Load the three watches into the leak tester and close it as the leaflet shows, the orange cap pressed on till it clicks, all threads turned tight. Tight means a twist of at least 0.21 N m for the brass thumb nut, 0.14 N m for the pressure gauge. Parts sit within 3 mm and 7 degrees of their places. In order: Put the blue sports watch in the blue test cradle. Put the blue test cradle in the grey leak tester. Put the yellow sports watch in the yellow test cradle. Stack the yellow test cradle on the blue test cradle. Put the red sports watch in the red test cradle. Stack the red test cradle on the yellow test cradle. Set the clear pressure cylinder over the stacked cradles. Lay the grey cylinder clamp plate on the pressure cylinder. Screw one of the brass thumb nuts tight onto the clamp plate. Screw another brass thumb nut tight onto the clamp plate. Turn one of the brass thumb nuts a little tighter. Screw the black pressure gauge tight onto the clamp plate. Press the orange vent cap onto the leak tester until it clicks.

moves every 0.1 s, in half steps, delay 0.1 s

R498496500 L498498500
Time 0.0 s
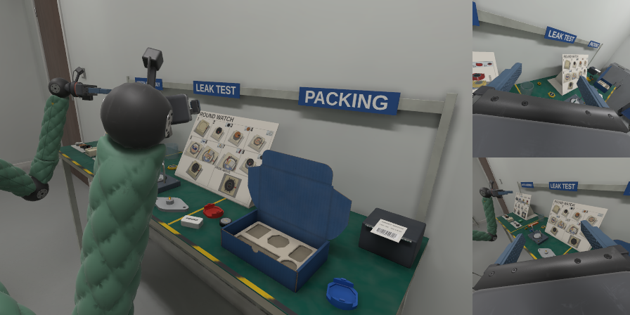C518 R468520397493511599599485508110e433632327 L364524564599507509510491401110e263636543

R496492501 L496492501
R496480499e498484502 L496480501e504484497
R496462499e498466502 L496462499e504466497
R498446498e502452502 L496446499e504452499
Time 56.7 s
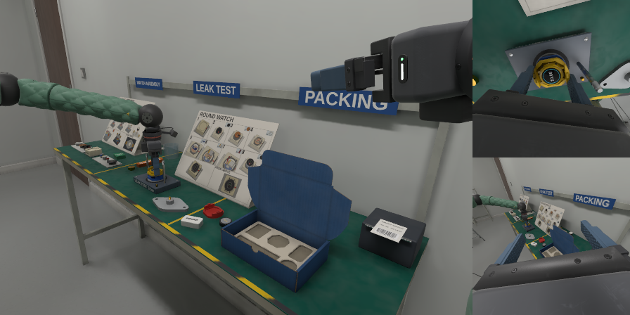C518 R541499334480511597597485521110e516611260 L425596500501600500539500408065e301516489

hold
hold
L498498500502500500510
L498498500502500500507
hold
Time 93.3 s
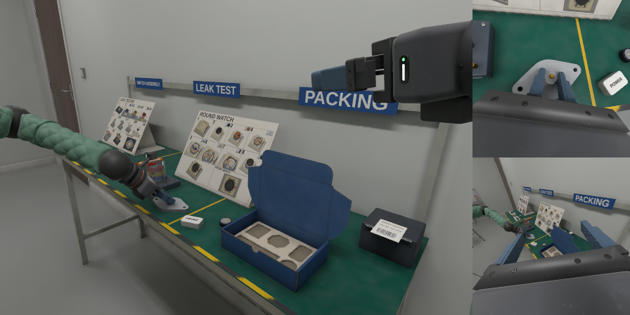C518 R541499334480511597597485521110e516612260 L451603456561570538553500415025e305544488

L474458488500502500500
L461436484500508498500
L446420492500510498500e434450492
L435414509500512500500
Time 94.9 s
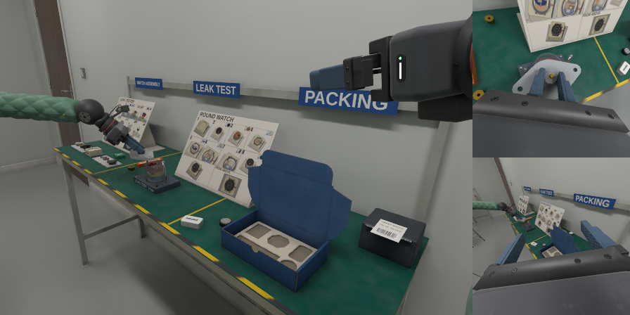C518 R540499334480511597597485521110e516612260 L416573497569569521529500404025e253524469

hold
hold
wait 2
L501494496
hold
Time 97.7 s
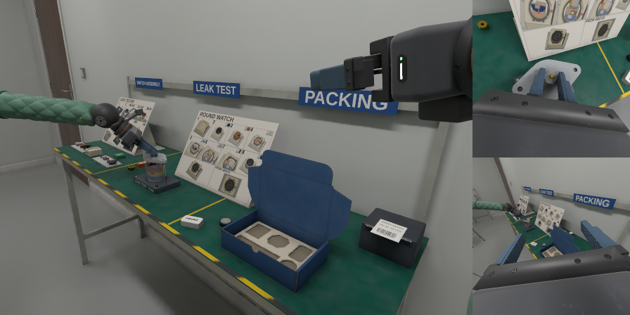C518 R541499334480511597597485521110e516612260 L427577500569570521528500404025e264525476

L500516498
L498512498
L498508498
L500506498
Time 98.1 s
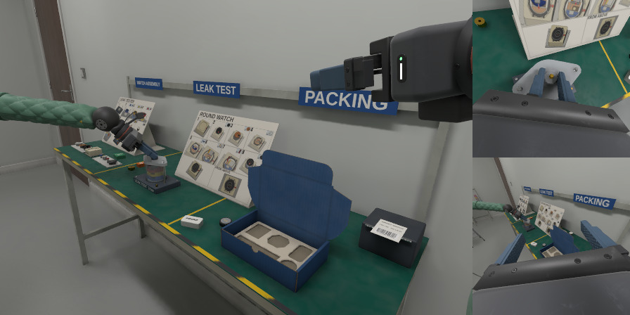C518 R541499334480511597597485521110e516612260 L427580501569569521528500404025e264526476

hold
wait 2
L500498498500500500519
hold
hold
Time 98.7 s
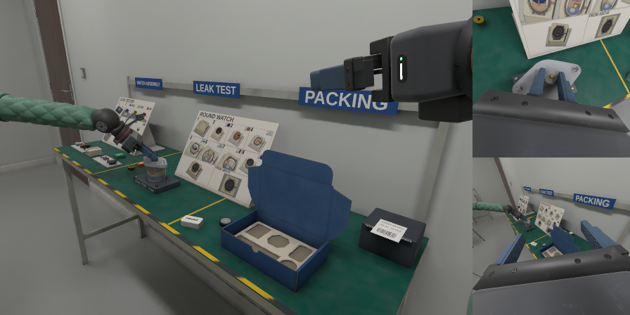C518 R541499334480511597597485521110e516612260 L427581501569569521528501404025e264526476

hold
hold
hold
L492490501
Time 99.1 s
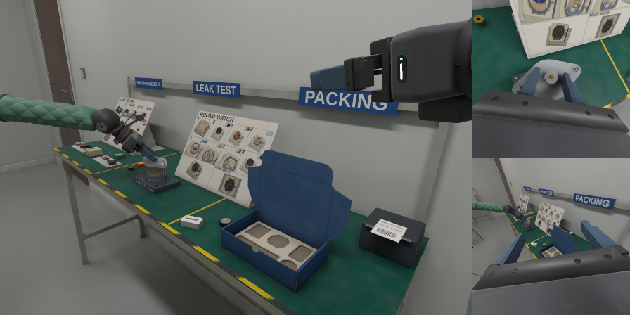C518 R541499334480511597597485521110e516612260 L427581501569569521528501404044e264526476

L481480509
L469468521499490504500
L457458533496470511500
L452454544493452517500e505480505
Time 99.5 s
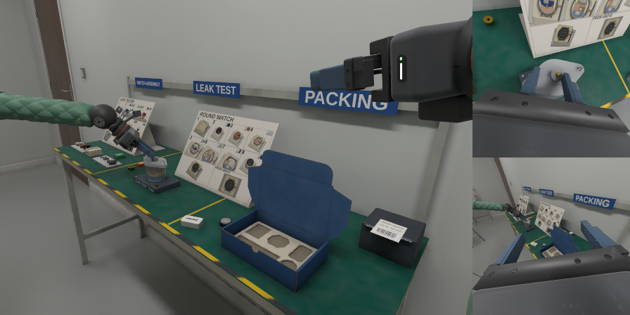C518 R540499334480511597597485521110e516612260 L423577504566571524533500406044e262525475

L448454555489438520500e522478513
L454458566485430523500e544480523
L465468574481426521500e564484532
L486486579477422520500e592486544
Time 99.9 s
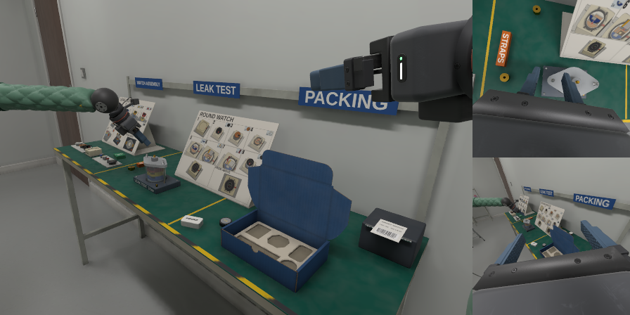C518 R540499334480511597597485521110e516612260 L413569516541582540570500428044e264521476

L509506580474420516500e617488550
L529524576472418513500
L539534569471418509500
L549540563468414505500
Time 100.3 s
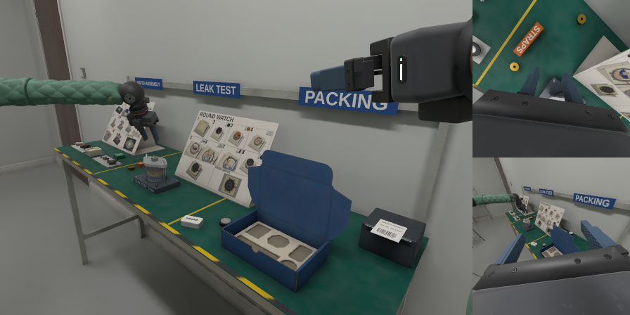C518 R541499334480511597597485521110e516612260 L415572532510592537597499477044e283519484

L555542562465410499500
L557546566467408493500e638520524
L562546569468406487500e634528517
L564544573473418486500
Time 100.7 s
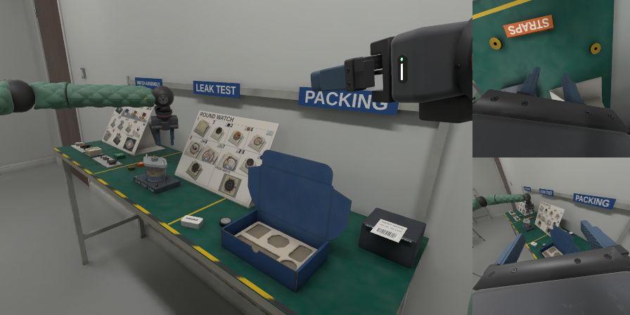C518 R541499334480511597597485521110e517612260 L427581546494599514592500540044e309522490

L569548578482436487500
L570550580490460489500
L565544577
L551536565502496498500
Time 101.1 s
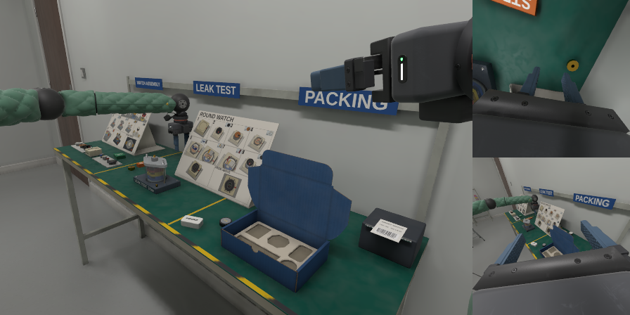C518 R541499334480511597597485521110e516612260 L441592562499600499568501573044e333528491

L536522545
L519512527
hold
hold
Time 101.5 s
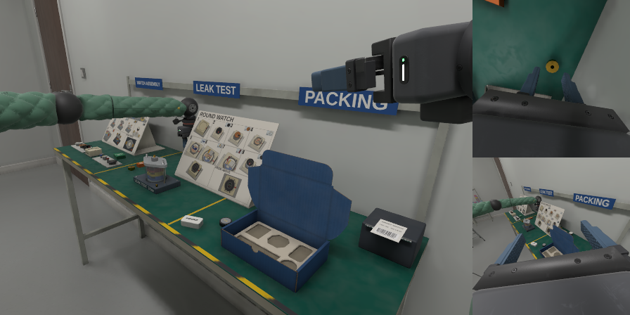C518 R541499334480511597597485521110e516611260 L448596571500600499568501573044e350531489

hold
hold
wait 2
L496498501
hold
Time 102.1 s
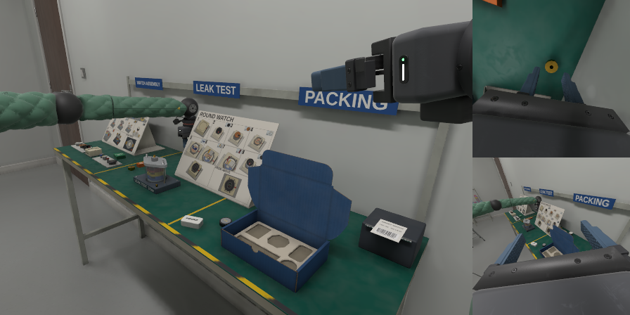C518 R541499334480511597597485521110e516612260 L448596571500600500568500573044e350531489

hold
hold
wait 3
L498510498
L498524498
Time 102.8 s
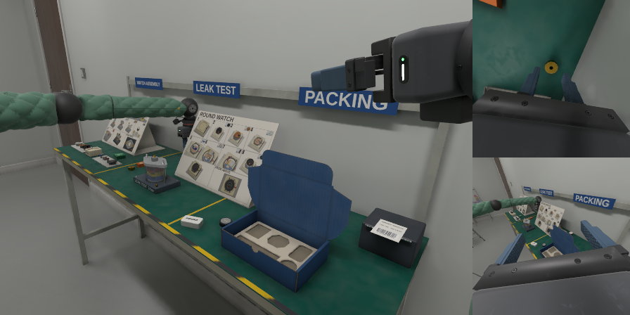C518 R541499334480511597597485521110e516612260 L448597571500600500568500573044e350531489

L498538498
L500540500
L500534498
L497522496
